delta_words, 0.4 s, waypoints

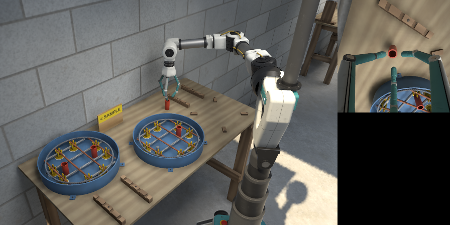R 30 979 1561, 0 100 -1, 74 -1 -67, 43, tips 0 -28 199, 24 14 199, -24 14 199. Base. Camera 1073, 2 57 82, 100 -4 0

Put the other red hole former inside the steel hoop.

R left 2 down 43 away 6 tipaway 0 close 1i501500500m500500500 B500500500
